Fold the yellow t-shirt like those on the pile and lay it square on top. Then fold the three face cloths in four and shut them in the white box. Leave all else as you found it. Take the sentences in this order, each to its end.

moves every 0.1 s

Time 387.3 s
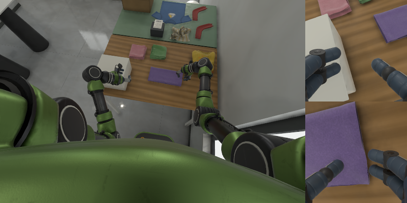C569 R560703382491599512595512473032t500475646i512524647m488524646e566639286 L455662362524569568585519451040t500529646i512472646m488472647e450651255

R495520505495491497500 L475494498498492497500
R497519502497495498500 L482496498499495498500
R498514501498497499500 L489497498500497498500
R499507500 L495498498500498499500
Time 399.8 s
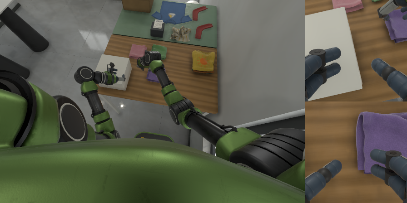C569 R489686391508594534599497484040t500471645i512528646m488528647e537634290 L447660361521569569589515458040t500529646i512472646m488472647e450651255

R500489492502496500500 L495498496500499500500
R501483488503495501500 L491497495500497500500
R501476483505492501500 L488496493500496500500
R501471479506491501500 L485495491501496500500
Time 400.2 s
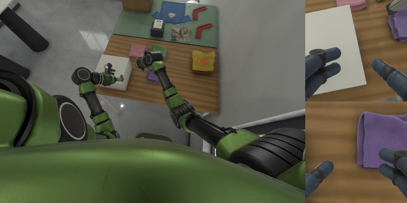C569 R489680387505592538600498491059t500461645i512538646m488538647e538637286 L444660360519569569591515461040t500529646i512472646m488472647e450651255

R501472476507490501500 L484495491501495500500
R500475475507490501500 L483496491500495500500
R500481476507491502500 L483497492500495500500
R500484477508491502500 L483497492500495501500
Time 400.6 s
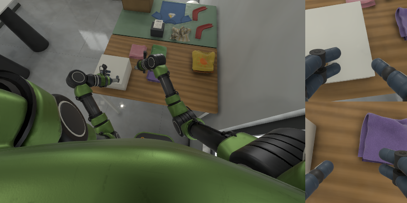C569 R488672379498588547600501503060t500461645i512538646m488538647e542642278 L437659357515569571593515466040t500529646i512472646m488472647e451651254

R499487477508492502500 L484498492500494501500
R498486477508492502500 L485498492500494501500
R498486476508492502500 L485499492500495500500
R497486475509491502500 L485500493500495500500
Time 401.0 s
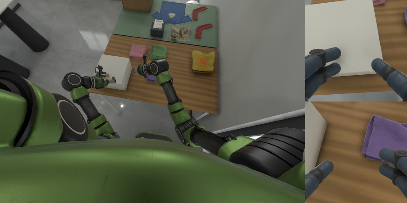C569 R487667371491583555599502513060t500461645i512538646m488538647e545646269 L431658355510569572595515472040t500529646i512472646m488472647e452651252

R497486474509491502500 L485501494499495500500
R496486473509491502500 L485502494499494500500
R496486473508491501500 L485502494499494500500
R495486472508491501500 L485503494500494500500
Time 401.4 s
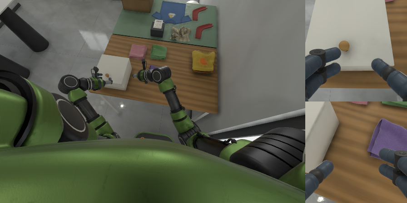C569 R486662362483577562597502525060t500461645i512538646m488538647e549648260 L426659353505570571597515479040t500529646i512472646m488472647e453651252

R495486471508490501500 L485503495500494500500
R495487470509490502500 L484503495500494500500
R494488470509489501500 L484503495499494500500
R494489470508490501500 L484504495499494501500
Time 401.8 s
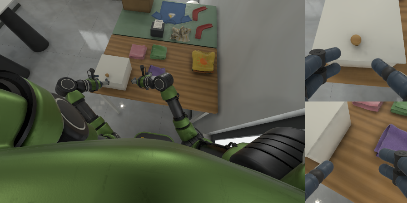C569 R483657352474569567593500537060t500461645i512538646m488538647e553650252 L420661352500570571598514486040t500529646i512472646m488472647e453651252

R493490469507489501500 L484505495499493501500
R493492468507489501500 L483505495499493501500
R493494468507489501500 L483506495499493501500
R493496467507489500500 L483506495499493501500
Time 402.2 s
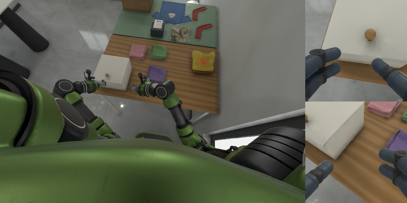C569 R480655341464563569587497548060t500461645i512538646m488538647e557651244 L414663350494571570599515493040t500529646i512472646m488472647e454651252

R493498467507488500500 L483507495499493501500
R493499467506488500500 L483508495499493501500
R492502467506488500500 L483509495499493501500
R492505467505488500500 L483509495499493501500
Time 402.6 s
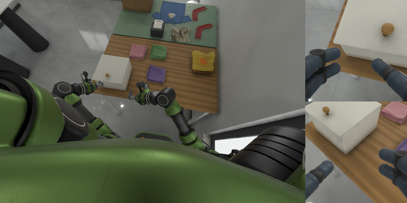C569 R477655330455558567580492560060t500461645i512538646m488538647e562651237 L407666349487572568599516502040t500529646i512472646m488472647e454651252

R493507471504489500500 L485508496499493500500
R495506476503491500500 L488507496499494500500
R496505482502493500500 L492505497
R498504488 L495503498500498501500
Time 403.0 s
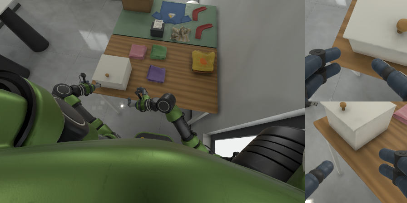C568 R475657322448556564573490568060t500461645i512538646m488538647e565650232 L403669348483573567598516508040t500529646i512472646m488472647e455651252

hold
R500501497500499500500 L499500499
hold
hold
hold
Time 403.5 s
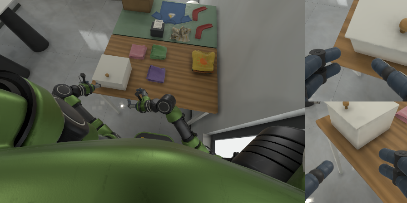C569 R475658321447556564572490569060t500461645i512538646m488538647e566650231 L402669348482572567598517508040t500529646i512472646m488472647e455651252

B503501502
B511503508
B522506517
B533509525
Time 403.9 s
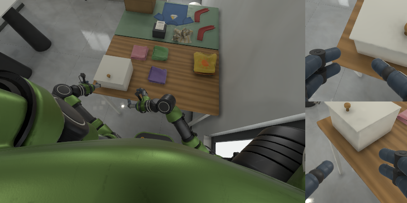C568 R474657323446555564571490569060t500461645i512538646m488538647e565650235 L401668349482572567598517509040t500529646i512472646m488472647e454651255

B543512532
B551515538
B557517543
B559518545
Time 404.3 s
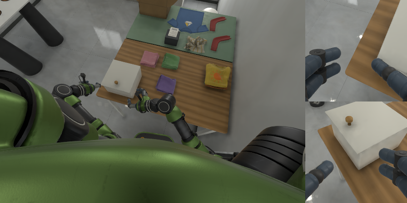C569 R471663325447556564572490568060t500461645i512538646m488538647e562656235 L398674352482572567598517508040t500529646i512472646m488472647e450656256

B559518545
B557518543
B553516540
B546513535
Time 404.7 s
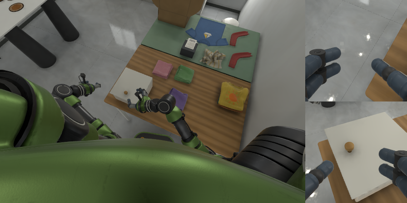C569 R473662320446556563571490570060t500461645i512538646m488538647e565654230 L400674345482573566598517509040t500529646i512472646m488472647e454655250

B537510528
B526508520
B515505512
hold
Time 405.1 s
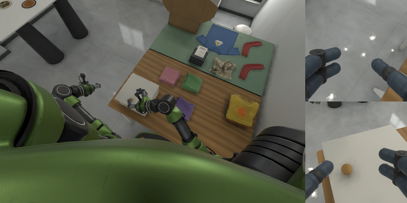C569 R470662318447556564572490569060t500461645i512538646m488538647e562654227 L398673345482573566598516508040t500529646i512472646m488472647e451655248

hold
hold
hold
hold
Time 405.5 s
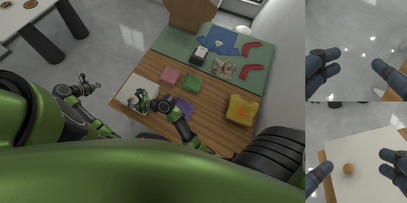C568 R475664324447556564572490568060t500461645i512538646m488538647e565656234 L402675352483572567598517508040t500529646i512472646m488472647e454657256

hold
hold
hold
hold
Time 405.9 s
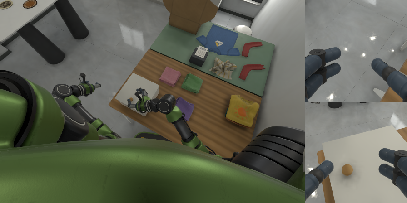C569 R475658320448556564573490568060t500461645i512538646m488538647e564651228 L402670347483573567598517507040t500529646i512472646m488472647e453651251

R500501498t500505500i500495500m500495500
R499503499
R497507499t500505500m500495500
R495510498t500504500i500495500m500496500
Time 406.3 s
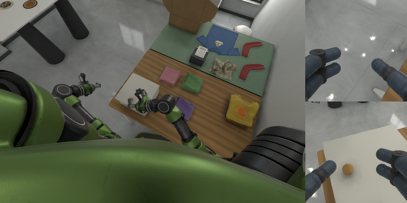C568 R474665324447556564572490568052t500465645i512534646m488534647e565656234 L402675351483572567598517507040t500529646i512472646m488472647e454657255

R493515498t500508499i500494499m500494499
R491518498500499500500t500502500i500498500m500498500
R491521499t500508498i500494499m500493499
R491521501t500498501i500501501m500501501
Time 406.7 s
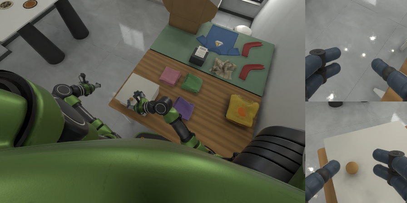C568 R471671324447556564572490569042t500470645i512530646m488530646e566656234 L402675351483572567598517507040t500529646i512472646m488472647e454657255

R492522502
R493521503t500496501
R495519503m500501500
R497515502
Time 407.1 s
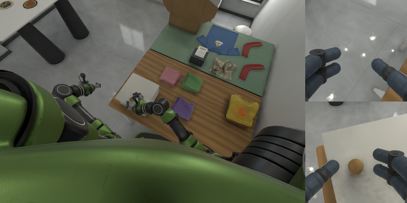C568 R469679325447556564572490569045t500469646i512530647m488530647e565657235 L402675351483572567598517507040t500529646i512472646m488472647e454657255

R498511501
R499507501
hold
hold
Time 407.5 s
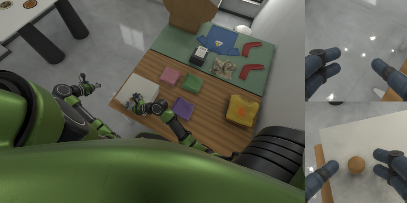C568 R468682326447556564572490569045t500468645i512530647m488530647e564657236 L402675351483572567598517507040t500529646i512472646m488472647e454657255

hold
R500500499t500504500i500495500m500495500
Rt500505500
Rt500505500i500495500m500495500
R500500500t500505500i500495500m500495500
